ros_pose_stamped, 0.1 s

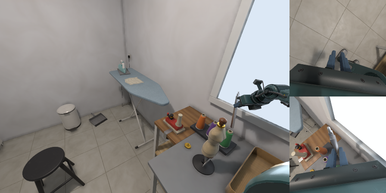R 454 -710 1066, 60 -22 -77, -33 -94 1, 11. L 61 353 487, 22 -1 -98, 49 -86 12, 15. Base. Camera 115 -29 1449, 81 -28 -51, -33 -95 0
right_pose: {position: {x: 0.4536, y: -0.7098, z: 1.0659}, orientation: {x: 0.928, y: -0.155, z: 0.334, w: 0.061}}
right_gripper: {position: 0.0108}
left_pose: {position: {x: 0.0606, y: 0.3531, z: 0.4868}, orientation: {x: 0.960, y: 0.259, z: 0.103, w: 0.034}}
left_gripper: {position: 0.0150}
base: {forward: 0.0000, left: 0.0000, turn_left: 0.000}

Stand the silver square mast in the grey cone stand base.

right_pose: {position: {x: 0.4548, y: -0.7118, z: 1.0564}, orientation: {x: 0.920, y: -0.065, z: 0.386, w: 0.032}}
right_gripper: {position: 0.0000}
left_pose: {position: {x: 0.0606, y: 0.3531, z: 0.4867}, orientation: {x: 0.960, y: 0.259, z: 0.103, w: 0.034}}
base: {forward: -0.0002, left: 0.0000, turn_left: 0.000}
